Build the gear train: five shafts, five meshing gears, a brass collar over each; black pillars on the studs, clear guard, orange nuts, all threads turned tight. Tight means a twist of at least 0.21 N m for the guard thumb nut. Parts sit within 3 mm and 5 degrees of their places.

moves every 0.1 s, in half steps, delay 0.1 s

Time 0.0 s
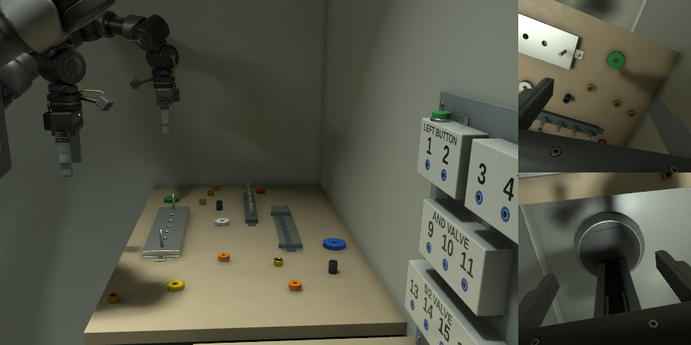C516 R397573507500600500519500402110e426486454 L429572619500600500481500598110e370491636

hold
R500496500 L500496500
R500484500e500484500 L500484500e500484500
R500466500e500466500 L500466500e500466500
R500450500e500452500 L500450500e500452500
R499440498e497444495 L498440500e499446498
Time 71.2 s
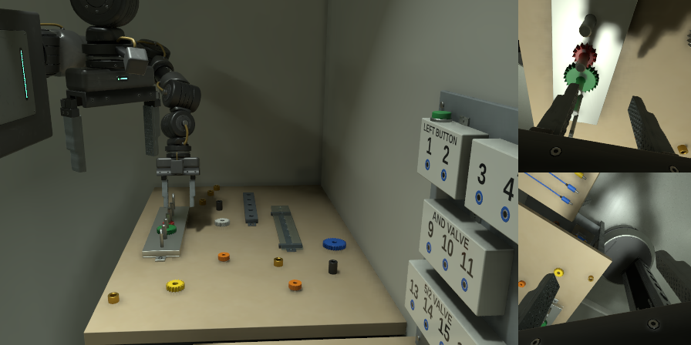C516 R449547417500600500436500423110e423460363 L449613558502597475600500506057e419520624

L590530569526500503500
L586532568527500501500
L585536563527502501500
L568542550521502499500
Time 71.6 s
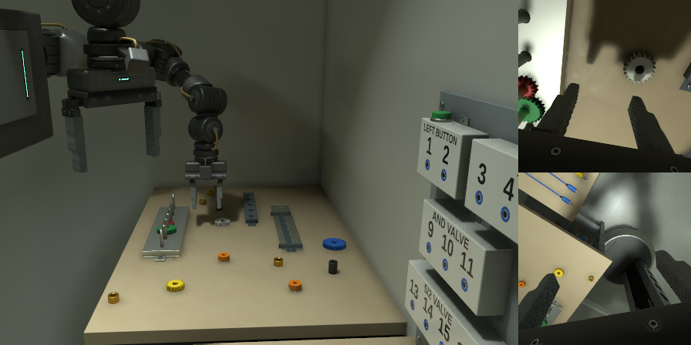C516 R449547417500600500436500423110e423460363 L466619571500600492600500506057e428520617

L542544531513500499500
L517536515
L503520505504500499500
hold
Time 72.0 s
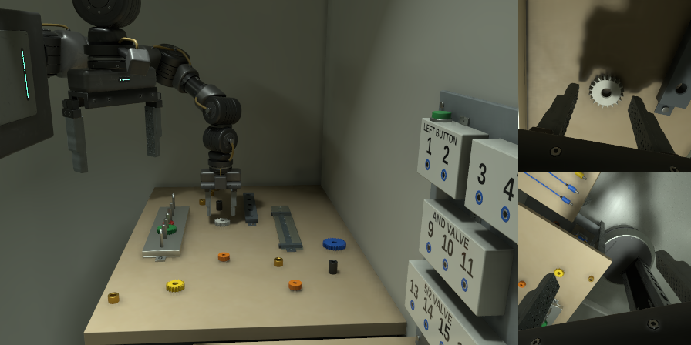C516 R449547417500600500436499423110e423460363 L473626577500600499600500505057e435523611

hold
hold
L502508499500506500500
L502516499500512500500
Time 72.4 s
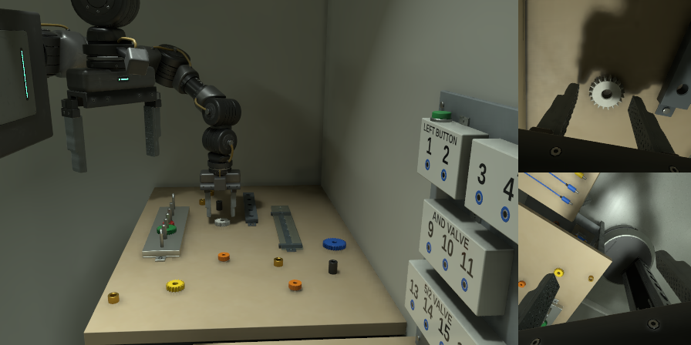C516 R449547417500600500436500423110e423460363 L473626577500600500600500505057e435524611

L503524497500518500500
L503526497498522500500
L503522497500516500500
L500514498
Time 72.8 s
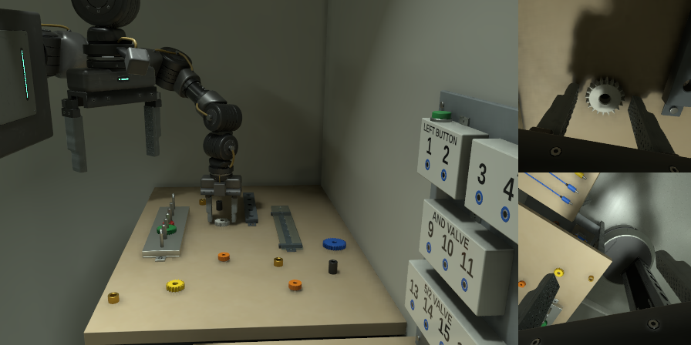C516 R449547417500600500436500423110e423460363 L474631576500600500600500493057e436526609

hold
hold
hold
L500500502500500500460
L500500500500500500460
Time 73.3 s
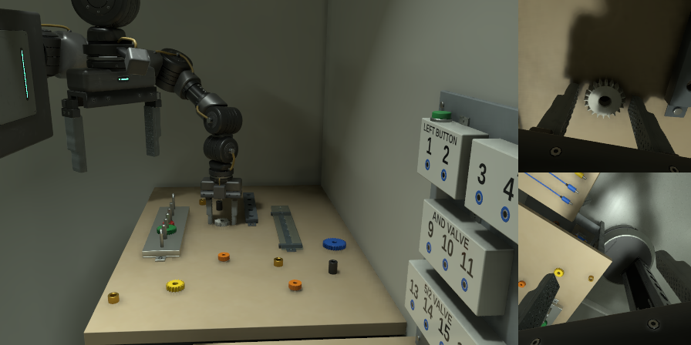C516 R449547417500600500436500423110e423460363 L474632576500600500600500492057e437527609

L500500500500500500460
L500500500500500500460
L500498500500500500490
L500498500500500500490
L498490500500500500490
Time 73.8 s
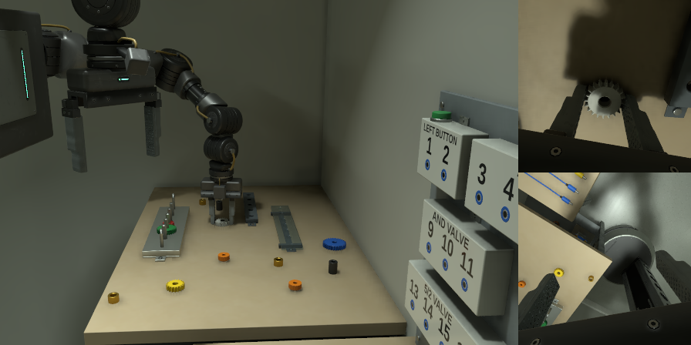C516 R449547417500600500436500423110e423460363 L474632576500600500600500492042e437527609

L497478497e496482507
L485460486e498472508
L468448465
L446446445
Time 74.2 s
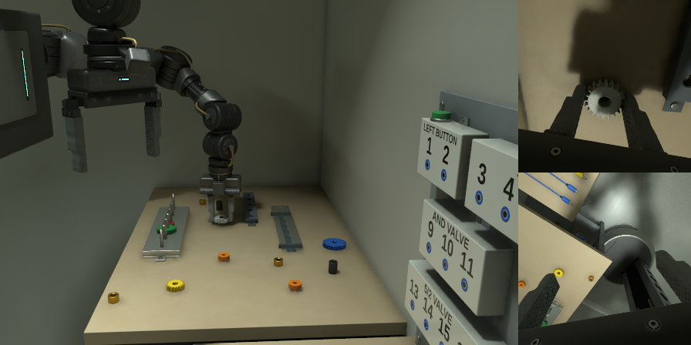C516 R449547417500600500436499423110e423460363 L473628575500600500600500492042e436524610

L431454431
L426464425500502502500
L423470422
L423470420
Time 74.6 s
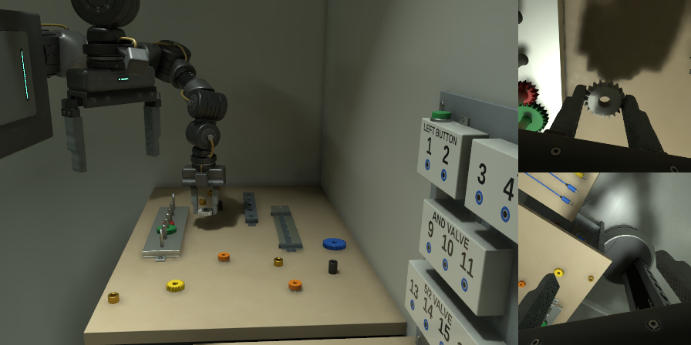C516 R449547417500600500436500423110e423460363 L461619564501600500600499491042e436520610

L425468421e538492458
L425472421500502500500e546490450
L426480425e551494439
L437498438e549496438
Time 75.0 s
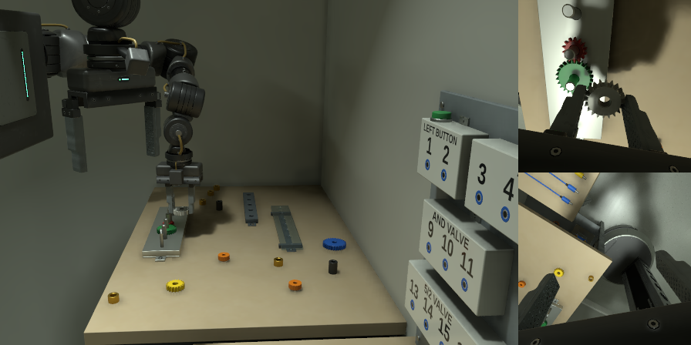C516 R449547417500600500436499423110e423460363 L447614549501600500600499490042e443519603

L462518463e533504451
L486524484e516508477
L497518497e503510495
Le499506504
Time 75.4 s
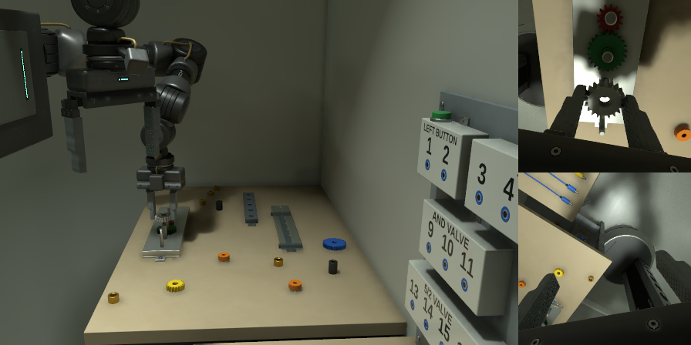C516 R449547417500600500436500423110e423460363 L439615540500600501599500490042e450520593

hold
hold
L501504496
L501508494
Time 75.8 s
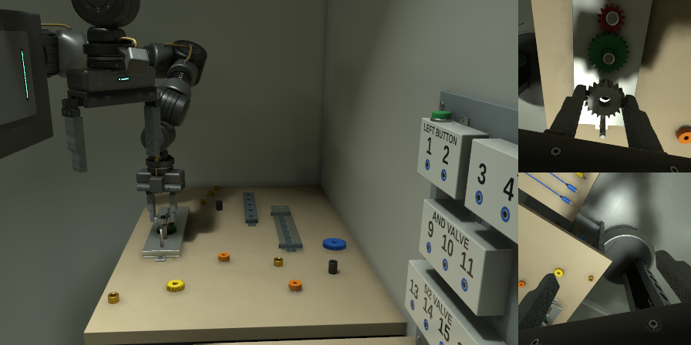C516 R449547417500600500436499423110e423460363 L439616540500600500599500490042e449521594

L501512496
L502516499
L500526500
L500534500
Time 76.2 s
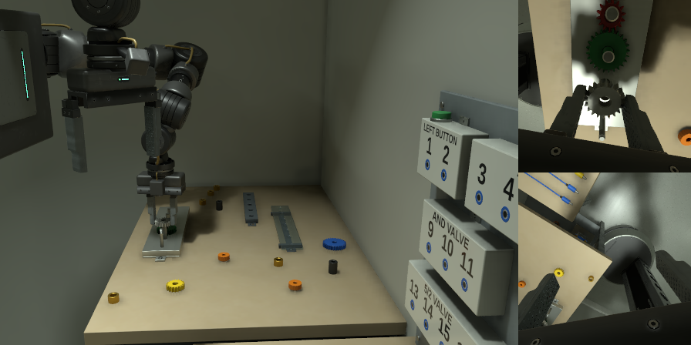C516 R449547417500600500436500423110e423460363 L439618540500600500599500490042e450522593

L498536500
L500532500
L500528500
L498522500e500510498
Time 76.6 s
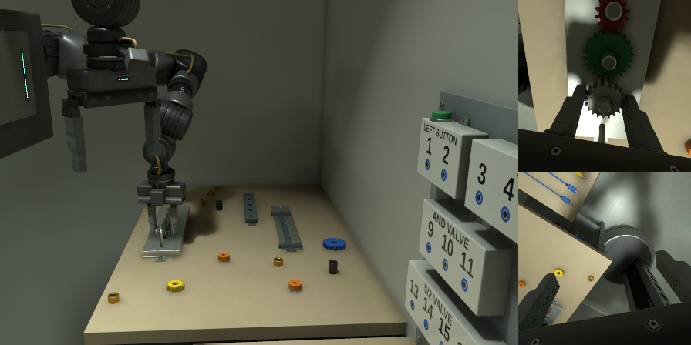C516 R449547417500600500436500423110e423460363 L439624540500600500599500490042e449528593

L500512500
hold
hold
hold
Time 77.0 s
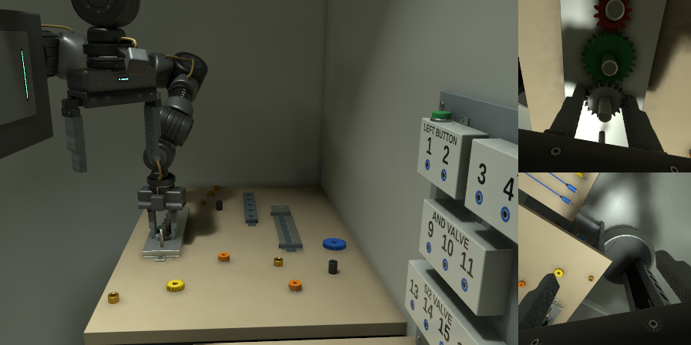C516 R449547417500600500436500423110e423460363 L439627540500600500599500490042e449529592

L500502500500500500510
hold
hold
hold
L500496500
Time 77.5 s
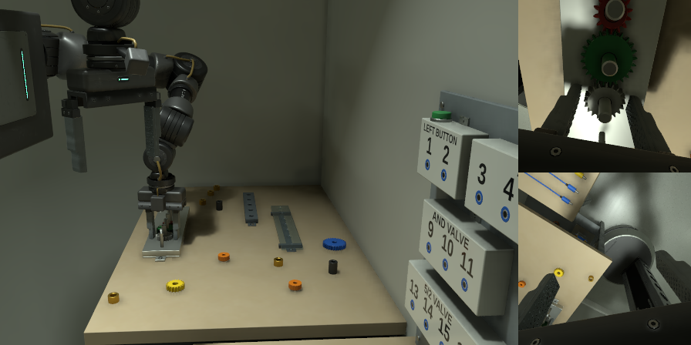C516 R449547417500600500436500423110e423460363 L439628540500600500599500490052e449529592

L500480500
L500458500
L506430500498498500500
L518414501498492501522
